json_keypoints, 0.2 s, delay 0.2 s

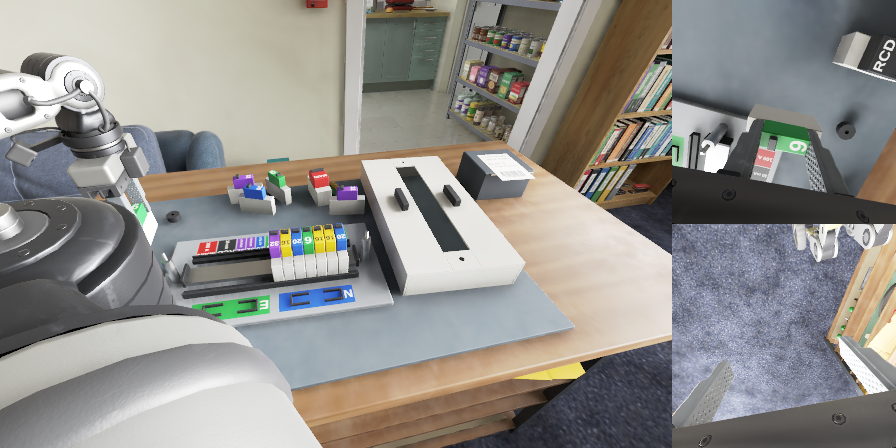R 298 -358 300, 0 0 -100, 0 100 0, 110. L 104 578 102, 0 0 -100, 48 88 0, 42. Base. Head 49 40. Camera 96 64 412, 51 58 -64, 75 -66 0
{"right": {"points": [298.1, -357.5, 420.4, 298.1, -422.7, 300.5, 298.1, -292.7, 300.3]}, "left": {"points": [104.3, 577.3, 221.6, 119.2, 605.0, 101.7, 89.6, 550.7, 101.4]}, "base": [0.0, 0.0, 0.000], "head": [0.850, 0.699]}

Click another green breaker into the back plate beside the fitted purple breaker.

{"right": {"points": [298.1, -357.6, 420.5, 298.1, -422.8, 300.6, 298.1, -292.8, 300.4]}, "left": {"points": [115.9, 560.2, 245.6, 133.8, 577.5, 125.7, 98.4, 543.9, 125.5]}, "base": [0.1, 0.0, 0.000], "head": [0.848, 0.699]}
